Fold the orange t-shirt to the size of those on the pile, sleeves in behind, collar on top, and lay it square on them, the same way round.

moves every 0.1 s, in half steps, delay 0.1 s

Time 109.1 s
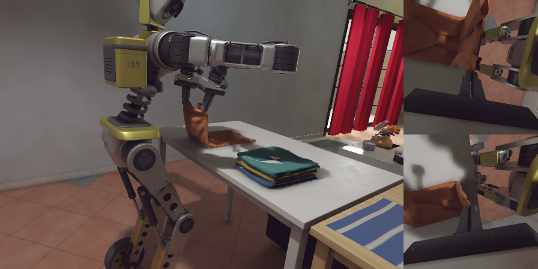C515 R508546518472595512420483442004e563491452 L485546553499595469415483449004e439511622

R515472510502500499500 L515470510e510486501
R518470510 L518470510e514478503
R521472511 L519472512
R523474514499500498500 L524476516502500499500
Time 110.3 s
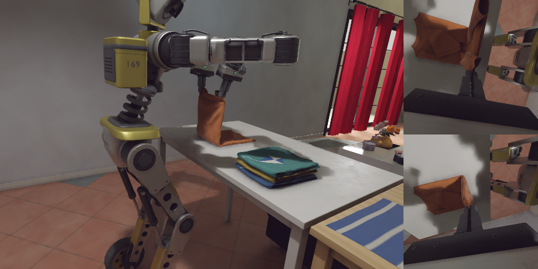C515 R528534531474596514419487443004e563486455 L505534566502596471415486449004e448504621

R543510528 L543508528
R542512526 L542510526
R541512524e501500513 L541512524
R539514526 L540514523
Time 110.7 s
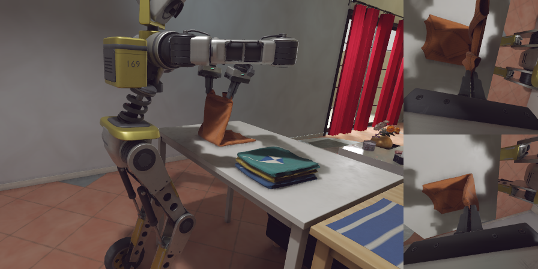C515 R537536537474596514419486443004e564487458 L515536571502596471415486449004e453505619

R536514525 L537516522
R534518521500500500500 L534518521500500500500
R532520518 L531520521
R529524517498500501500 L529522517498500501500
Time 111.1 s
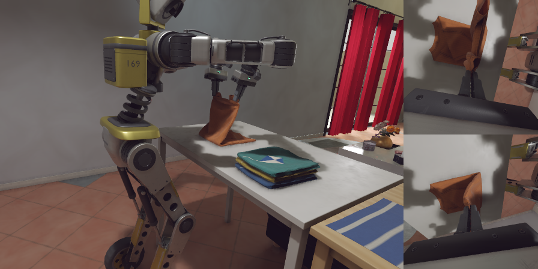C515 R544540542474596513419486442004e564489462 L522540576502596471415486449004e456505618

R526524517 L526524517
R524524516499500503500 L524526516499500503500
R520524514 L522524513
R519522512498500501500 L518522510498502501500
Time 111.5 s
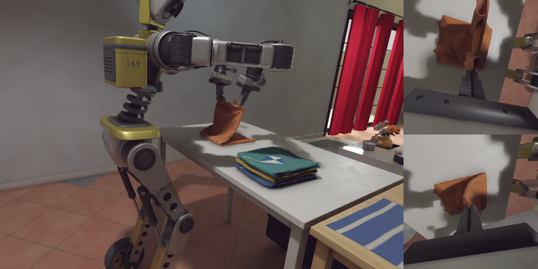C515 R550545545472595513420484443004e564492466 L528545579500595470415484449004e460507616

R515518510498498501500 L514518508
R508510505 L509510506
hold
R500500500
